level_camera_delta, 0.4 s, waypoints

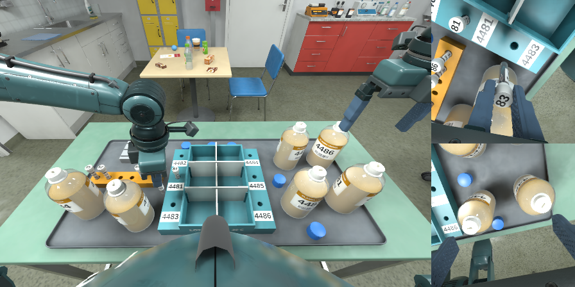R 328 217 272, 0 100 0, 100 0 0, 110. L -145 354 235, -14 99 -4, 27 0 -96, 20. Base. Head 0 45. Camera 532, 0 71 71, 100 0 0

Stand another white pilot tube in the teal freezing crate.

R500500500 L517534491500500499495 B500500500
